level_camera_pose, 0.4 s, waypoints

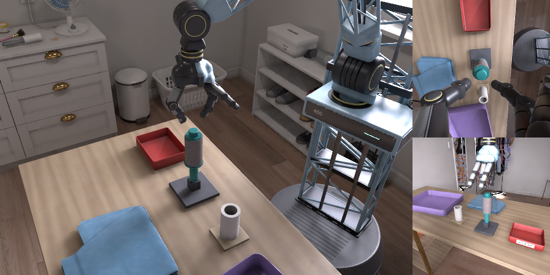R -31 596 940, 1 100 0, 92 -1 40, 42, tips 0 -34 176, 30 125 157, 0 32 178, -30 125 157. Camera 907, 1 59 81, 100 -1 0
R492649485501600500592499540042t500500500i500500500m500500500r500500500

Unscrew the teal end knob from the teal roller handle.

R492659485501600500592499540037t500505499i500498501m500494499r500498501
